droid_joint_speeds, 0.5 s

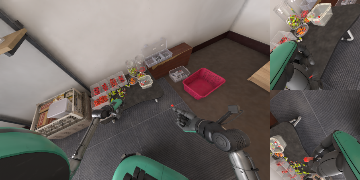R joints 15 12 -23 123 27 -67 136, 492 16 237, 42 89 -19, 4 -23 -97, 0, tips 15 38 124, 16 57 125, 6 45 63, -10 42 56, -22 41 51. L joints -2 14 17 109 33 -41 -10, 454 349 94, 7 -10 -99, -99 -10 -6, 8, tips 17 -31 106, 18 -64 108, 7 -44 74, -10 -40 66, -21 -39 60. Torso joints 9. Camera 294 39 712, 44 38 -82, 37 -90 -22

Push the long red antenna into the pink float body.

[0.02, -0.01, -0.01, -0.02, 0.05, 0.05, -0.04, 1.00, 0.000, 0.000, 0.000, 0.000, 0.000, 0.000, 0.000, 0.000, 0.000, 0.000, 0.000, 0.000, 0.000, 0.000, 0.000, 0.32, 0.14, -0.06, -0.66, 0.13, 0.19, -0.12, 0.92, 0.000, 0.000, 0.000, 0.000, 0.000, 0.000, 0.000, 0.000, 0.000, 0.000, 0.000, 0.000, 0.000, 0.000, 0.000, 0.000]
